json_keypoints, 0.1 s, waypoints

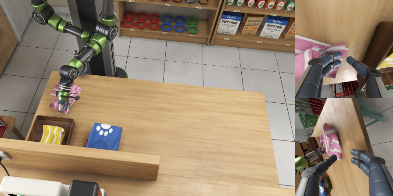R 334 45 45, 68 -19 -71, -68 20 -70, 33, tips 0 -26 146, 12 24 147, -12 24 147. L 584 23 23, 21 -20 -96, 98 8 20, 12, tips 0 15 145, 12 -14 147, -12 -14 146. Base. Camera 1303 588 1356, -55 -6 -83, -17 99 4
{"right": {"points": [253.2, 68.5, 130.5, 352.5, 39.9, 64.0, 316.5, 50.3, 26.8], "thumb": [0.0, -25.5, 145.8], "index": [11.5, 24.3, 146.9], "middle": [-11.5, 24.4, 146.7]}, "left": {"points": [558.0, 46.6, 138.2, 599.1, 24.4, 26.5, 568.0, 21.9, 20.1], "thumb": [0.0, 15.1, 145.4], "index": [11.5, -14.0, 146.8], "middle": [-11.5, -13.6, 146.3]}, "base": [0.0, 0.0, 0.000]}

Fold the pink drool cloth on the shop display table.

{"right": {"points": [242.3, 73.4, 133.9, 340.6, 44.9, 66.0, 304.3, 55.4, 29.4], "thumb": [0.0, -25.6, 145.8], "index": [11.5, 23.0, 146.8], "middle": [-11.5, 23.0, 146.6]}, "left": {"points": [559.8, 45.3, 137.3, 600.8, 24.1, 25.3, 568.2, 21.5, 18.8], "thumb": [0.0, 15.1, 145.2], "index": [11.5, -16.1, 147.8], "middle": [-11.5, -14.0, 146.4]}, "base": [-0.2, 0.7, 0.000]}
